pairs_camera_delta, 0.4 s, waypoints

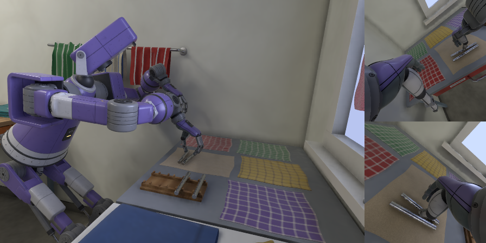R 38 125 1021, -6 97 21, 96 12 -26, 29, tips 15 25 124, 21 69 125, 4 69 125, -13 70 122. L -46 -62 1236, -6 98 21, -96 -12 25, 96, tips 15 12 123, 21 -106 124, 4 -106 125, -13 -107 122. Base. Camera 1157, 6 -98 -21

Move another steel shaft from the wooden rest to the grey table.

R: position x=-4 y=-12 z=-52 grip=+3 thumb thumb_x=+0 thumb_y=-1 thumb_z=+0 index index_x=+0 index_y=+1 index_z=+0 middle middle_x=+0 middle_y=+1 middle_z=+0 ring ring_x=+0 ring_y=+1 ring_z=+0 | base forward=+0 left=+0 turn_left=+0.0
